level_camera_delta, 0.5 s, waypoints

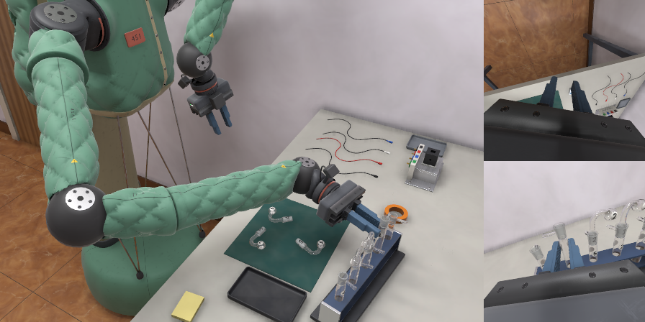R 284 677 688, 70 14 -71, -71 0 -70, 17. L -57 645 1054, 30 95 4, 76 -26 60, 28. Camera 804, 0 59 81, 100 1 0

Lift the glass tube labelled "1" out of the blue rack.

R500527500500500500484
